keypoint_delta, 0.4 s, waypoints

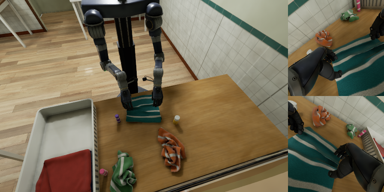R -111 853 551, 16 99 0, 14 -2 -99, 59, tips 15 5 124, 21 80 126, 4 79 126, -12 77 121, -27 82 109. L 66 852 571, -16 99 -4, -14 2 99, 44, tips 15 -20 124, 21 -78 125, 4 -79 125, -12 -79 122, -28 -84 110. Base. Camera 1733, -1 80 59, 100 1 0

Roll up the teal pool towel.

R496503521502499481499501529t500515500i500490500m500492500r500494500l500492500 L495503531498498494499500512t500498500i500507500m500507500r500507500l500510500 B500500500
